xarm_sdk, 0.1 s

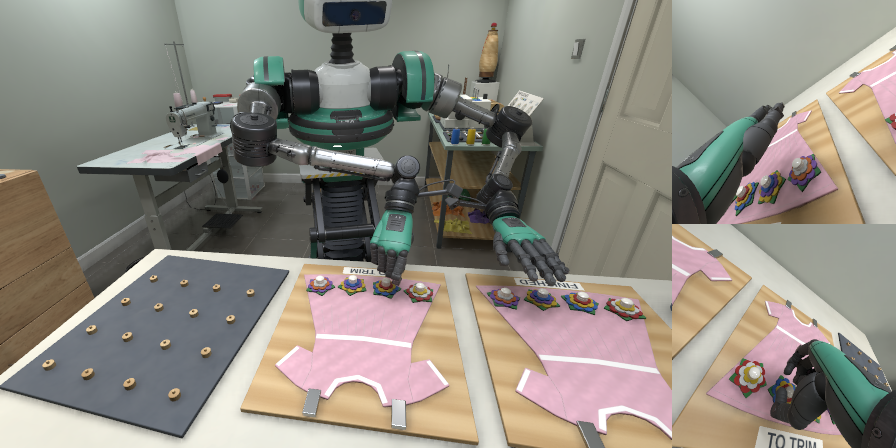R 536 35 846, 2 0 -100, 89 -45 2, 11, tips 17 28 106, 18 64 108, 7 43 71, -9 41 63, -21 39 57. L 597 244 852, 48 -9 -87, -86 12 -49, 30, tips 55 -104 74, 27 -143 97, 4 -154 102, -18 -145 97, -40 -121 88. Base. Camera 1083 -152 1264, -89 10 -45, 13 99 -3
right.set_servo_cartesian([536.1, 34.8, 846.3, 178.8, -0.3, 63.1])
right.set_gripper_position(100)
right.move_thumb(17.2, 27.5, 105.9)
right.move_index(17.6, 64.2, 107.8)
right.move_middle(6.6, 43.4, 70.8)
right.move_ring(-9.5, 40.5, 63.1)
right.move_little(-21.2, 39.1, 57.2)
left.set_servo_cartesian([597.0, 244.3, 852.3, -150.8, -1.1, -98.5])
left.set_gripper_position(264)
left.move_thumb(55.1, -103.6, 74.1)
left.move_index(26.8, -143.5, 96.5)
left.move_middle(4.0, -153.5, 102.2)
left.move_ring(-17.5, -145.2, 97.1)
left.move_little(-39.7, -120.6, 88.1)
base.move(0.0, 0.0, 0.0)

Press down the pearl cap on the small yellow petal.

right.set_servo_cartesian([549.2, 68.6, 840.3, 178.7, -0.3, 63.1])
right.set_gripper_position(107)
right.move_thumb(17.6, 28.0, 106.0)
right.move_index(17.0, 66.4, 107.6)
right.move_middle(6.6, 43.5, 73.0)
right.move_ring(-9.5, 40.5, 65.1)
right.move_little(-21.1, 39.1, 58.4)
left.set_servo_cartesian([597.2, 245.1, 851.8, -150.7, -1.2, -98.6])
left.set_gripper_position(262)
left.move_thumb(55.1, -103.7, 74.6)
left.move_middle(3.9, -153.5, 102.2)
left.move_ring(-17.5, -145.2, 97.0)
left.move_little(-40.3, -123.0, 84.9)
base.move(-0.1, -0.1, 0.0)
